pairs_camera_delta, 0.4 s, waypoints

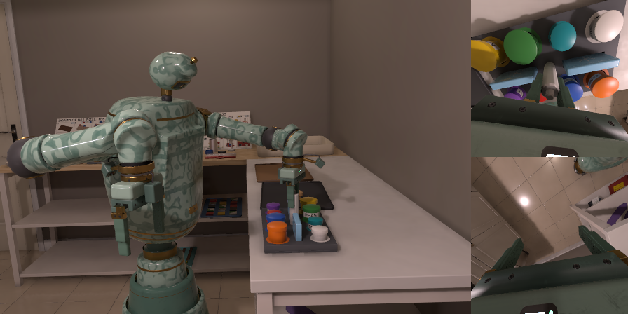R -185 160 790, 5 98 18, 36 -18 92, 110. L 187 147 1276, 4 98 19, -46 18 -87, 26. Base. Camera 490, -4 -98 -19

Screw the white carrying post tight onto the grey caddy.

R: position x=+0 y=+0 z=+0 | L: position x=+3 y=-1 z=+0 rotation rx=+2.3 ry=+49.3 rz=+8.7 grip=-26 | base forward=+0 left=+0 turn_left=+0.0
